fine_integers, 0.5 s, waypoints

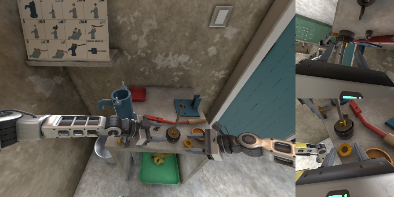R 360 -176 20, 27 76 -59, 94 -33 0, 58. L 379 -43 73, 19 -87 -44, 98 22 0, 63. Base. Head 3 41. Camera 124 4 492, 75 4 -66, 5 -100 0
36017,-17609,1994,-19658,-13935,-10064,5817,37875,-4301,7261,13351,16711,-8327,6279,0,0,0,494,7203

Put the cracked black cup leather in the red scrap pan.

37807,-16924,6114,-18713,-14813,-9597,8617,39449,-10002,5280,13313,16590,-8315,6279,6,-5,-3,493,7182
